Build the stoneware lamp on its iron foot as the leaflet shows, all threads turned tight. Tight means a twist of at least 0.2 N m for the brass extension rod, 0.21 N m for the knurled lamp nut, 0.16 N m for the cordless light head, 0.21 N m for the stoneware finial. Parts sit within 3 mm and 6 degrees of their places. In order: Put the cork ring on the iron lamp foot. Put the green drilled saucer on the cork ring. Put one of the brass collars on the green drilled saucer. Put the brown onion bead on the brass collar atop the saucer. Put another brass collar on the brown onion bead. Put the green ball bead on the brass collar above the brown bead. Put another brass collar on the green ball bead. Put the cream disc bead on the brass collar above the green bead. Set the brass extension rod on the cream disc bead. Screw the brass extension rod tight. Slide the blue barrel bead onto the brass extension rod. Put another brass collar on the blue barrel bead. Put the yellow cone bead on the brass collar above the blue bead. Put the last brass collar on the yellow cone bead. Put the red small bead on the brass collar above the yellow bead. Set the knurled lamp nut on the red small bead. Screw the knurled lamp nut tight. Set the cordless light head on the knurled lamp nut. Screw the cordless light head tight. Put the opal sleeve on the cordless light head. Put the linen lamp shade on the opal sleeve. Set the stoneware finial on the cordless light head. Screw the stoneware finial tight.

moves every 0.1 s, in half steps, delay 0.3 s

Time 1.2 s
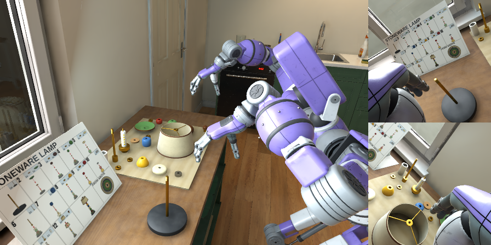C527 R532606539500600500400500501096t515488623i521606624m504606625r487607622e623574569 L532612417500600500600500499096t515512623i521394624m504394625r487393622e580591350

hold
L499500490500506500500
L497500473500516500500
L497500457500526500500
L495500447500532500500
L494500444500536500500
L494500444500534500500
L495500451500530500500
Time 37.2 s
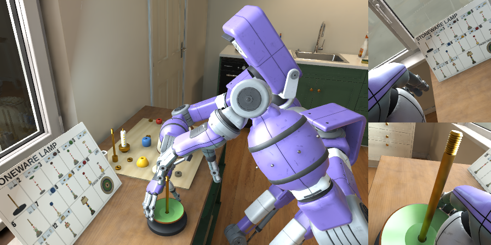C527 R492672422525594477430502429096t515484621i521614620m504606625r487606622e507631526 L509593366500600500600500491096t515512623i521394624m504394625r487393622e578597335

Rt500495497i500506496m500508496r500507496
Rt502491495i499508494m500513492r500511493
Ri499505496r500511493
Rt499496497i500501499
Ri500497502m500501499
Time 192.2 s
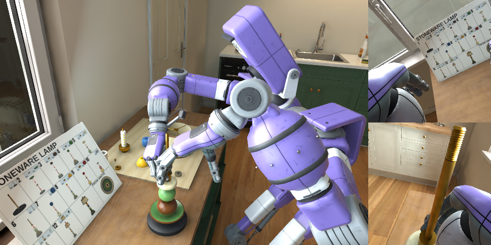C527 R493634420534592482454499411018t514529624i524562625m506562625r490543556e498588525 L509593366500600500600500491096t515512623i521394624m504394625r487393622e578597335

R500500500500528500500t506528489
R500500500500536500500
R500500500500522500500
hold
hold
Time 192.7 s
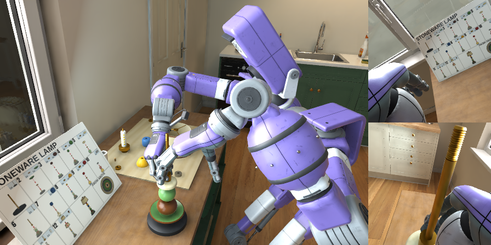C527 R493634420532592477443499418018t514529624i524561625m505562625r490543556e499586526 L509593366500600500600500491096t515512623i521394624m504394625r487393622e578597335

R500500500501516498500
R500500500501530498500
R500500500500522500500
hold
hold
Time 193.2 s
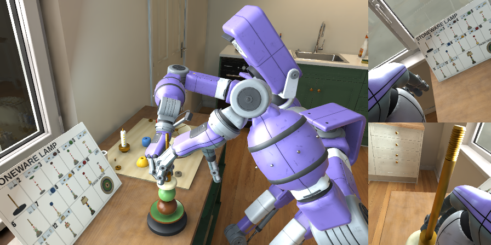C527 R493634420529592473432500426018t513529624i524562625m505562625r490543556e499585527 L509593366500600500600500491096t515512623i521394624m504394625r487393622e578597335

R499500497500516500500
R500500500500530500500e499490490
R500498500500522500500
hold
hold
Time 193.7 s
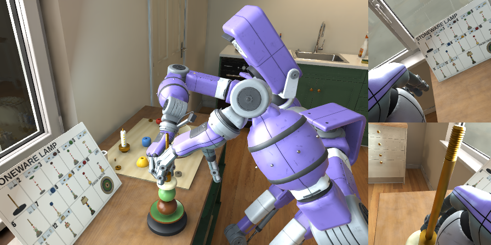C527 R493634420525592469423499436017t513530624i524562625m505562625r490543556e499585527 L509593366500600500600500491096t515512623i521394624m504394625r487393622e578597335

hold
R498500499502516501500
R500500500500530500500
R500500500500522500500t508528490i497488496
R499500497500508500500
hold
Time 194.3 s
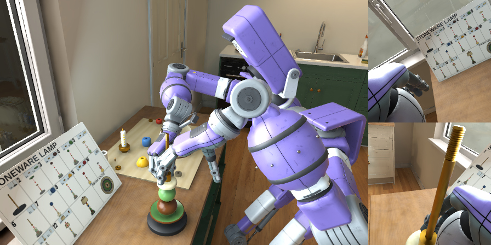C527 R493634420521592467417499445017t513530624i524562625m505562625r490543556e499583526 L509593366500600500600500491096t515512623i521394624m504394625r487393622e578597335

R498500499
hold
hold
R500500500501518498500
R500500500501530498500
R500500500500522500500
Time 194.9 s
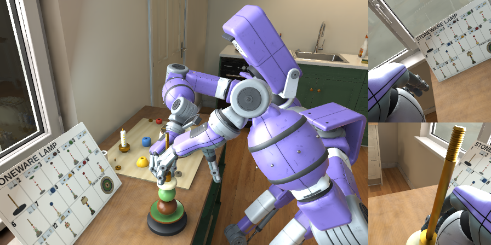C527 R494634420518592465412499453018t513529624i523562625m505563625r490543556e498583524 L509593366500600500600500491096t515512623i521394624m504394625r487393622e578597335

hold
R498500499
hold
hold
R500500500502518501500
R500500500500530500500e494492469
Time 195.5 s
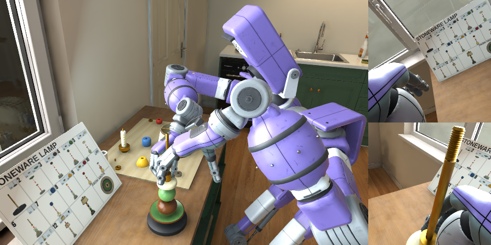C527 R494634420513592462406500466018t513529624i523562625m505563625r490543556e498583522 L509593366500600500600500491096t515512623i521394624m504394625r487393622e578597335

R500500500500522500500
hold
hold
R499498502500502500500
hold
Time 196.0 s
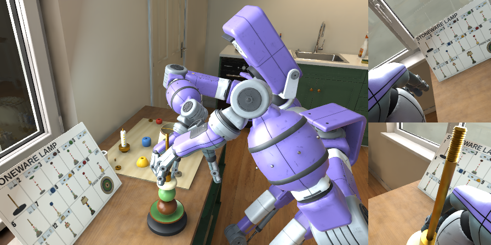C527 R494634420508592461402499479017t515530624i523561625m505563625r490543556e497582518 L509593366500600500600500491096t515512623i521394624m504394625r487393622e578597335

Rt506528489i499489496m501485493
R499500502500504500500
R500500500500516500500
R500498500500526500500
R500498500500520500500
hold
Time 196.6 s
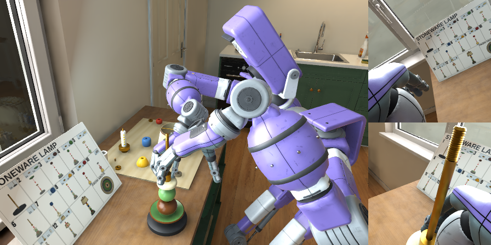C527 R494634420507592461402499481018t515530624i524561625m507563625r490543556e497582517 L509593366500600500600500491096t515512623i521394624m504394625r487393622e578597335

hold
R500500500500518500500
R502498501500530500500e497490460
R500498500500522500500
hold
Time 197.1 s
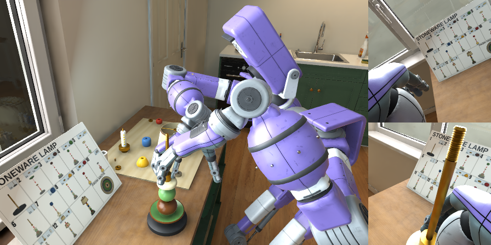C527 R494634420502592461400500493018t514530624i524561625m508564625r490543556e496582513 L509593366500600500600500491096t515512623i521394624m504394625r487393622e578597335

Rt510528489
hold
hold
R500500500500516500500
R500500500500528500500
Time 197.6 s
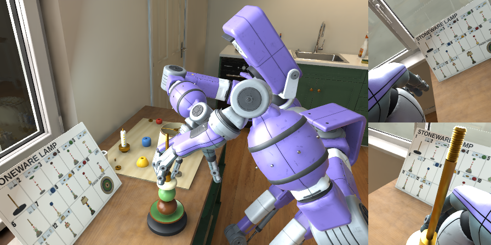C527 R494634420497592461400500507017t512530624i524561625m508564625r490543556e495581508 L509593366500600500600500491096t515512623i521394624m504394625r487393622e578597335

R500500500500522500500
Rt510528489m497483492
hold
hold
hold
